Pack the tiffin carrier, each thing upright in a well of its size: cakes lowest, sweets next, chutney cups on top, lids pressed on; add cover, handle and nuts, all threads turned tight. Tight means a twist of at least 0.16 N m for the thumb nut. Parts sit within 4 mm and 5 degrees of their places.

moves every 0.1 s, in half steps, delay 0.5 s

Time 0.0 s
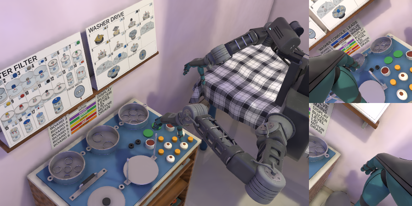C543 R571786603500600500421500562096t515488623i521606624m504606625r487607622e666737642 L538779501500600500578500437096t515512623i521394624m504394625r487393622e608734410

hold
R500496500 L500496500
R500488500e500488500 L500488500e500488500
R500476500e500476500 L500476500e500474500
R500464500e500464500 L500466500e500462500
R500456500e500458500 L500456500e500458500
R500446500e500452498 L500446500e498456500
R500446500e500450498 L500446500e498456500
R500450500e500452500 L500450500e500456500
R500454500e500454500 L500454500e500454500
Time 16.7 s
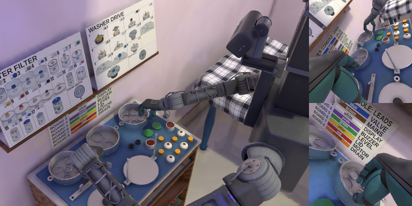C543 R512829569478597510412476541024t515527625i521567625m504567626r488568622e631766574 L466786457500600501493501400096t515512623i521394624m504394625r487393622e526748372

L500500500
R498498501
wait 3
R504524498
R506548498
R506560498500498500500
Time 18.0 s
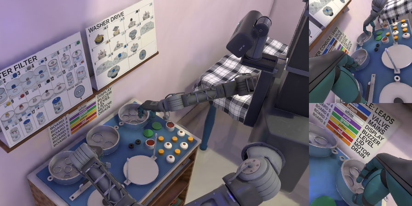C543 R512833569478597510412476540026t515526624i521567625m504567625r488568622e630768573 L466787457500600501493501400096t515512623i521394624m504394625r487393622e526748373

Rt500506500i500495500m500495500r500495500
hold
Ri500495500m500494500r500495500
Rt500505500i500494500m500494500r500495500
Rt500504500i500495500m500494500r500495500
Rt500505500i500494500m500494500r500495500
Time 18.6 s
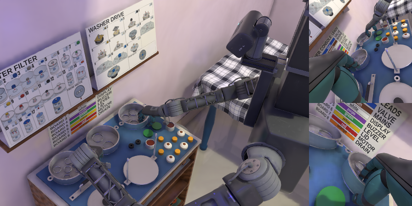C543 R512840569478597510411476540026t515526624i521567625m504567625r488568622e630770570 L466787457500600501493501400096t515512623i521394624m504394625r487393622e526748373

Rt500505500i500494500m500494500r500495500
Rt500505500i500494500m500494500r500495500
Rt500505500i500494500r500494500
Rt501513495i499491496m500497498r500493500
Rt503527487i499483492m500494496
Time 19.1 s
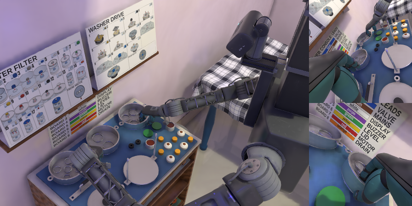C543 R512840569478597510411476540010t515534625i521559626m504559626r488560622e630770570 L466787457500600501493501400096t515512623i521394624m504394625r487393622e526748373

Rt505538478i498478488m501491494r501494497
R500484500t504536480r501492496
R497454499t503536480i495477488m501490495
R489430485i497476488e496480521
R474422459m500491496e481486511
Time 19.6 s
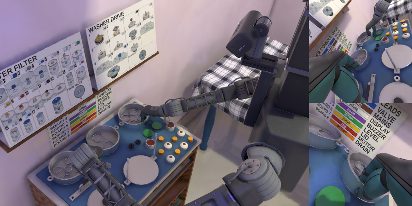C543 R512840569478597510411476540000t515538625i521554626m504551626r487552622e630770570 L466787457500600501493501400096t515512623i521394624m504394625r487393622e526748373

R457430431501498502500e462502492
R448444414
R445458406500496500500
R445460406498496501500
R443460407499496503500
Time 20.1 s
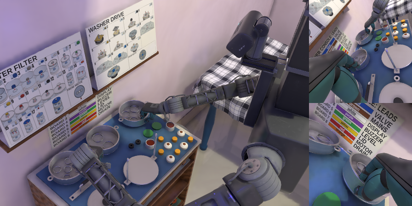C543 R512833568478597510411476540000t517540624i522554626m505550624r487549622e630768572 L466787457500600501493501400096t515512623i521394624m504394625r487393622e526748373

R443460407501496502500e432508453
R461460404501496502500e442504457
R493460403e465508465
R531464404498496501500t501535480i498475487m500493495
R557466410
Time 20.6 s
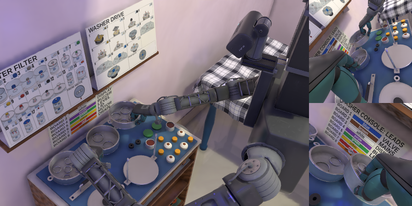C543 R499819547478597509411476538000t517540624i521554626m505549624r487549621e617771566 L466787457500600501493501400096t515512623i521394624m504394625r487393622e526748373

R570468415501496502500
R573468416501496502500
R575468416e516516482
R574468414500496500500e510516478
R573468416m500493497r502494497e508518473
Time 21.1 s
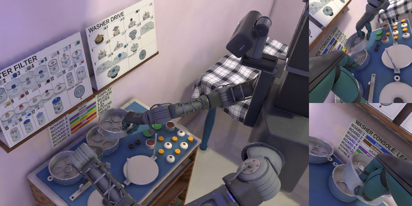C543 R493808522476597508410475536000t517540624i521554626m505549624r487549621e606774556 L466787457500600501493501400096t515512623i521394624m504394625r487393622e526748373

R573472416500496500500e505520467
R561486430e506518469
R544512451e512514477
R523522473500500500500
R510516489
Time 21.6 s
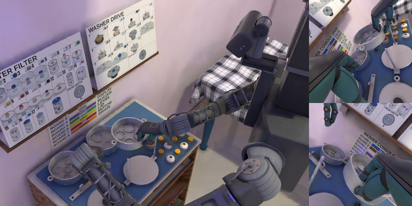C543 R512800500475597507409474533000t517540624i521554626m505550624r487549621e611779551 L466786457500600501493501400096t515512623i521394624m504394625r487393622e526748373

Rt500535481r501495497
hold
R498498501
R499502503
R500510504499498503500
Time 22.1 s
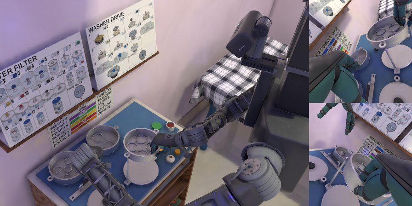C543 R525798485475597506409474532000t517540624i521554626m505550624r488549621e613783545 L466786457500600501493501400096t515512623i521394624m504394625r487393622e526748373

R502518506500498504500
R502520504498498505500
R501514502
R500506500
hold
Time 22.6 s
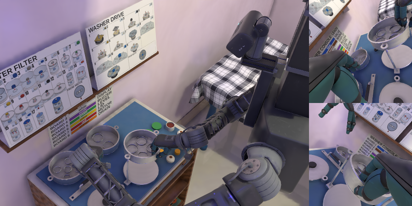C543 R525800484475597506409474532000t517540624i521554626m505550624r488549621e614783545 L466787457500600501493501400096t515512623i521394624m504394625r487393622e526748373

hold
hold
R500500500498502501500t499535481m500494497
R501502497
R501508497502502499500
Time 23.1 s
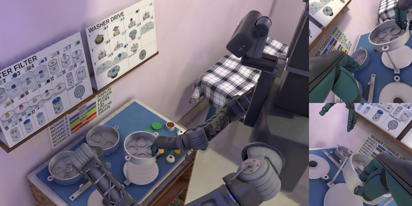C543 R525803485472596504409473531000t517540624i521554626m505550624r488549621e617783547 L466787457500600501493501400096t515512623i521394624m504394625r487393622e526748373

R499512498506502498500
hold
R498502501
hold
hold
R501520502502500499500
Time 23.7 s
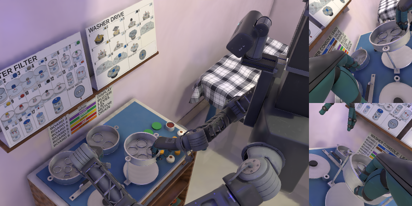C543 R526804485473596504409473532000t517540624i521554626m505550625r488549621e617783546 L466787457500600501493501400096t515512623i521394624m504394625r487393622e526748373

R501544502504500498500
R503564501e510504502
R500572500e512504502
R501576502e513504499
R501578502
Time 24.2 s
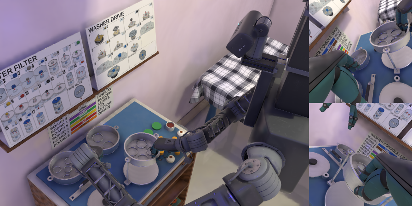C543 R525805485474596506409473532000t517540624i521554626m505550625r488549621e616784545 L466787457500600501493501400096t515512623i521394624m504394625r487393622e526748373

R500572500
R500564500
R500550500t498535481
R500538500
R500518500
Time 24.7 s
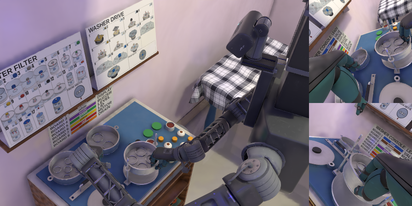C543 R526823485475597507409474532000t517540624i521554626m505550625r488549621e619785545 L466787457500600501493501400096t515512623i521394624m504394625r487393622e526748373

R500506500
hold
hold
R500500500t498527487i498480490m500496498r501496498
R500498500t499509497i499493498m500499500r500498499
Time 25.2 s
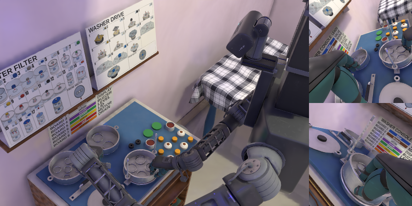C543 R526837485475596507409474531000t516540624i521554626m505550625r488549621e622786543 L466787457500600501493501400096t515512623i521394624m504394625r487393622e526748373

Rt500499500i500501500m500501500r500501500
R500494500t500497500i499503500m500503500r500503500
R500476500t500496500i500505500m500505500r500505500e492494508
R500456500t499486500i500514499m500514500r500513500
R498444501t499488500i500512499m500514500r500510500
R501448502t499492500i500507499m499510500r500509500
R503466501i500501500r500507500
hold
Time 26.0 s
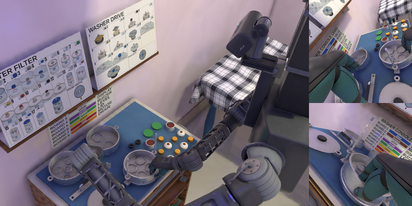C543 R526836485475596507409474531001t517538624i521556626m505552625r488551622e622786543 L466787457500600501493501400096t515512623i521394624m504394625r487393622e526748373

Rm500501500
hold
hold
hold
hold
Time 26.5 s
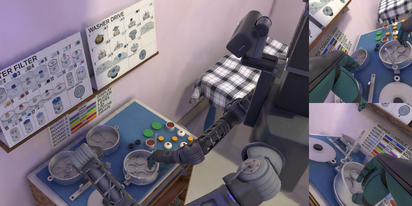C543 R526825485474596507409473531027t515526624i521568625m504567625r488565622e620785545 L466787457500600501493501400096t515512623i521394624m504394625r487393622e526748373

R499500498
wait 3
Rt500499500i500502500m500499500
Rt499492502i499511502m500493496r500495498
Rt499478502i497525502m501479477r501479485
Rt500469500i495532499m501478461r502473467
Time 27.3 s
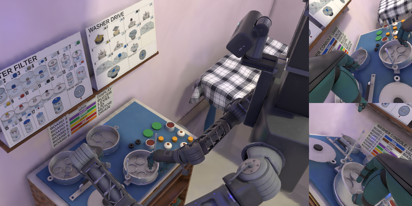C543 R526825485474596507409474531027t515526624i521568625m504568625r488568622e620785544 L466787457500600501493501400096t515512623i521394624m504394625r487393622e526748373

Rt500471497i495526496m502486458r502480457
Rm501497474r501493462
Rt500492498m500500489
Rm500500496
Rr500500497
R506498508503502497500t500512501i500488501
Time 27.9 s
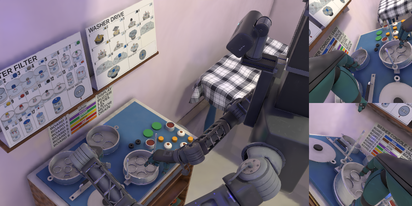C543 R526825485474596507409473531055t515500626i517597626m506545594r489543597e620785544 L466787457500600501493501400096t515512623i521394624m504394625r487393622e526748373

R515494524505504491500t500511501
R528496545506506484500t500514500i500487500e509492527
R538506564510508478500t500511500i500489500e515488535
R545514574513508475500t500513500i500488500e519488535
R547520573515508474500t500507500i500494500r500500499e522488532
